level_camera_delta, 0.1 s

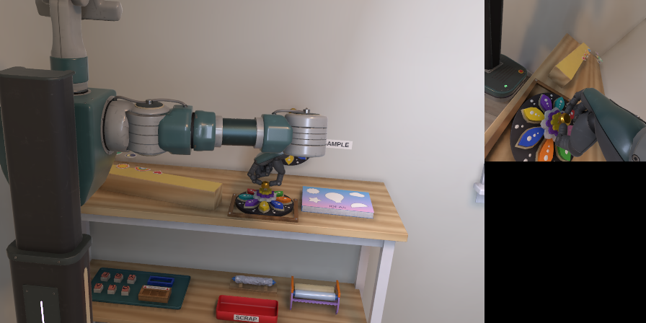R 99 578 1370, 0 100 0, -98 0 20, 11, tips 18 29 107, 18 64 108, 6 45 63, -10 42 56, -22 41 51. Base. Camera 639, 2 34 94, 100 -5 0

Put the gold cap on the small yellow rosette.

R500502499500500500489t500503498i501494498m500500500r500500500l500500500 B500500500
